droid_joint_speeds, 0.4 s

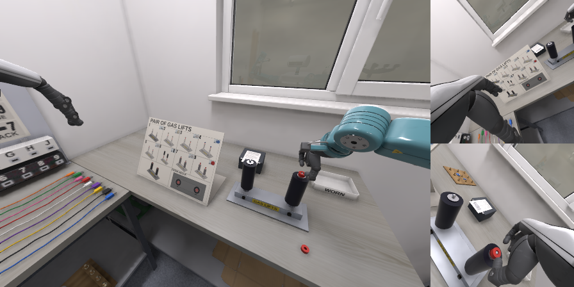R joints 121 41 -98 98 -110 71 -118, 632 -187 196, 0 1 -100, 100 -1 0, 22, tips 17 21 106, 17 73 108, 6 43 74. L joints 157 79 -81 118 104 -109 41, 380 364 398, 0 0 -100, -100 0 0, 96, tips 15 12 123, 21 -106 124, 4 -106 125. Torso joints 172. Base. Head 12 29. Camera 219 19 500, 86 18 -48, 21 -98 0

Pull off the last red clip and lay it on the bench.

[-0.04, 0.00, -0.02, 0.02, -0.05, -0.03, 0.04, 0.85, 0.001, 0.014, -0.001, 0.000, -0.016, 0.001, 0.000, 0.000, 0.000, 0.00, 0.00, 0.00, 0.00, 0.00, 0.00, 0.00, 0.00, 0.000, 0.000, 0.000, 0.000, 0.000, 0.000, 0.000, 0.000, 0.000, 0.000, 0.000, 0.000, 0.000, 0.00, 0.00]
